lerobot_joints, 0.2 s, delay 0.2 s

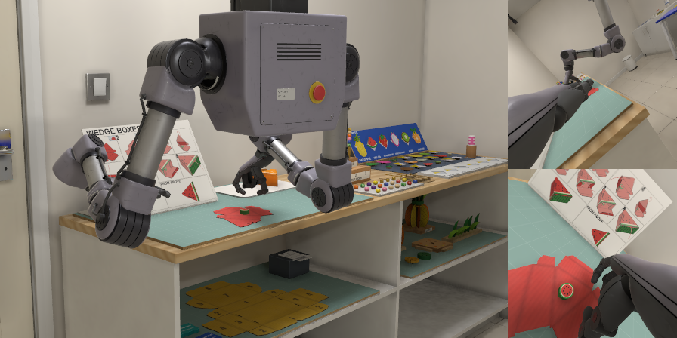R joints 3 8 118 12 -87 -11, 464 -290 863, -4 -8 -100, 97 25 -6, 26, tips 16 18 108, 23 75 110, 5 43 74, -11 40 66, -27 38 59. L joints -3 22 122 79 -94 -60, 354 164 877, 0 -34 -94, -1 94 -34, 29, tips 56 -104 74, 30 -143 97, 5 -153 102, -20 -145 98, -44 -122 85. Torso joints 453. Base. Camera -1188 952 1297, 79 -59 -17, -60 -80 0
{"right_j1.pos": 2.9, "right_j2.pos": 7.9, "right_j3.pos": 117.8, "right_j4.pos": 12.0, "right_j5.pos": -86.7, "right_j6.pos": -10.9, "right_grip.pos": 27, "right_thumb_x.pos": 15.6, "right_thumb_y.pos": 17.9, "right_thumb_z.pos": 108.2, "right_index_x.pos": 23.4, "right_index_y.pos": 74.6, "right_index_z.pos": 109.7, "right_middle_x.pos": 5.0, "right_middle_y.pos": 43.4, "right_middle_z.pos": 73.9, "right_ring_x.pos": -11.3, "right_ring_y.pos": 39.8, "right_ring_z.pos": 66.3, "right_little_x.pos": -27.1, "right_little_y.pos": 37.8, "right_little_z.pos": 59.2, "left_j1.pos": -2.9, "left_j2.pos": 21.7, "left_j3.pos": 122.5, "left_j4.pos": 79.4, "left_j5.pos": -94.3, "left_j6.pos": -60.4, "left_grip.pos": 30, "left_thumb_x.pos": 55.7, "left_thumb_y.pos": -103.7, "left_thumb_z.pos": 74.2, "left_index_x.pos": 30.2, "left_index_y.pos": -142.8, "left_index_z.pos": 97.1, "left_middle_x.pos": 5.0, "left_middle_y.pos": -153.1, "left_middle_z.pos": 101.7, "left_ring_x.pos": -20.1, "left_ring_y.pos": -144.7, "left_ring_z.pos": 97.6, "left_little_x.pos": -44.3, "left_little_y.pos": -122.4, "left_little_z.pos": 85.4, "t1.pos": 453.3, "forward.pos": 0.0, "left.pos": 0.0, "turn_left.pos": 0.0}

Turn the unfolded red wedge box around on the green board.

{"right_j1.pos": 3.1, "right_j2.pos": -1.9, "right_j3.pos": 115.6, "right_j4.pos": -10.9, "right_j5.pos": -83.3, "right_j6.pos": -5.3, "right_grip.pos": 27, "right_thumb_x.pos": 15.6, "right_thumb_y.pos": 17.8, "right_thumb_z.pos": 108.1, "right_index_x.pos": 23.8, "right_index_y.pos": 74.8, "right_index_z.pos": 109.6, "right_middle_x.pos": 5.0, "right_middle_y.pos": 43.4, "right_middle_z.pos": 74.0, "right_ring_x.pos": -11.3, "right_ring_y.pos": 39.8, "right_ring_z.pos": 66.4, "right_little_x.pos": -27.2, "right_little_y.pos": 37.8, "right_little_z.pos": 59.3, "left_j1.pos": -3.0, "left_j2.pos": 21.8, "left_j3.pos": 122.5, "left_j4.pos": 79.4, "left_j5.pos": -94.3, "left_j6.pos": -60.4, "left_grip.pos": 30, "left_thumb_x.pos": 55.7, "left_thumb_y.pos": -103.7, "left_thumb_z.pos": 74.2, "left_index_x.pos": 30.3, "left_index_y.pos": -142.6, "left_index_z.pos": 97.0, "left_middle_x.pos": 5.0, "left_middle_y.pos": -154.0, "left_middle_z.pos": 101.1, "left_ring_x.pos": -20.1, "left_ring_y.pos": -144.5, "left_ring_z.pos": 98.1, "left_little_x.pos": -44.4, "left_little_y.pos": -122.4, "left_little_z.pos": 85.4, "t1.pos": 453.4, "forward.pos": 0.0, "left.pos": 0.0, "turn_left.pos": 0.0}
